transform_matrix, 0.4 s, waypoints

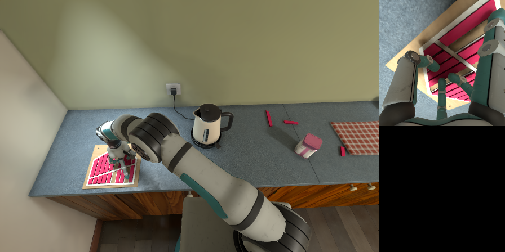R 416 561 26, -2 0 -100, -11 99 0, 27, tips 0 -22 133, 110 -36 132, 12 17 133, -12 17 133, -107 -35 135. Base. Camera 15 196 904, 59 3 -81, 6 -100 0
matrix: -0.994 -0.105 -0.022 0.416 -0.105 0.994 -0.001 0.561 0.022 0.001 -1.000 0.026; gripper: 0.027; thumb: 0.000 -0.022 0.133; index: 0.110 -0.036 0.132; middle: 0.012 0.017 0.133; ring: -0.012 0.017 0.133; little: -0.107 -0.035 0.135
base: 0.000 0.000 0.000

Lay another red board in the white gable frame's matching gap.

matrix: -0.995 -0.100 -0.020 0.435 -0.100 0.995 0.001 0.508 0.020 0.003 -1.000 0.160; thumb: 0.000 -0.021 0.133; index: 0.113 -0.036 0.129; little: -0.113 -0.037 0.129
